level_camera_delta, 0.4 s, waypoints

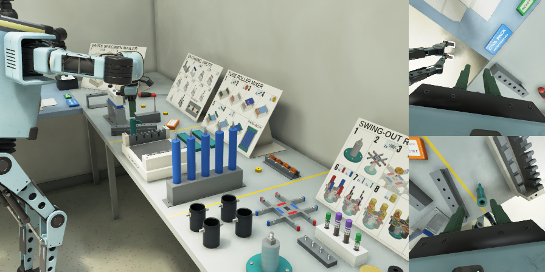R -312 572 1676, 0 100 0, 8 0 -100, 58. L -748 514 2108, -1 100 0, 65 1 76, 30. Base. Camera 1508, 0 38 93, 100 0 0

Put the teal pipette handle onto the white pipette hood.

R501539486500487500500 L500500500 B500500500
